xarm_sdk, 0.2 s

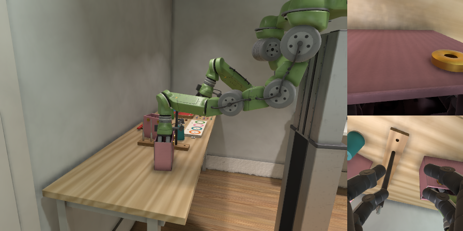R 416 -136 223, 37 2 -93, -24 97 -8, 48, tips 19 -32 146, 18 32 146, -18 32 146, -18 -32 146. L 555 52 54, -1 14 -99, -7 99 14, 46, tips 18 31 146, 18 -31 146, -18 -30 146, -18 30 146. Base. Camera 396 1008 487, 12 -96 -25, -99 -13 2
right.set_servo_cartesian([415.9, -136.1, 223.5, -175.4, 21.3, -164.5])
right.set_gripper_position(324)
right.move_thumb(18.5, -32.1, 146.4)
right.move_index(18.4, 32.1, 146.0)
right.move_middle(-18.4, 32.3, 146.2)
right.move_ring(-18.4, -31.9, 146.0)
left.set_servo_cartesian([554.6, 51.8, 54.1, 171.9, 0.0, -175.7])
left.set_gripper_position(309)
left.move_thumb(18.0, 31.1, 146.1)
left.move_index(18.4, -30.7, 146.1)
left.move_middle(-18.4, -30.4, 146.2)
left.move_ring(-18.4, 30.3, 145.8)
base.move(0.0, 0.0, 0.0)

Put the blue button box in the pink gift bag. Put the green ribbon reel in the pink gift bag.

right.set_servo_cartesian([415.7, -136.2, 223.4, -175.4, 21.3, -164.5])
right.set_gripper_position(326)
right.move_index(18.4, 32.4, 146.1)
right.move_middle(-18.4, 32.1, 146.2)
right.move_ring(-18.4, -32.2, 145.9)
left.set_servo_cartesian([555.5, 51.4, 85.4, 171.8, -0.1, -175.6])
left.set_gripper_position(311)
left.move_thumb(18.0, 31.4, 146.1)
left.move_index(18.4, -30.4, 146.1)
left.move_middle(-18.4, -31.4, 146.2)
left.move_ring(-18.4, 31.2, 145.8)
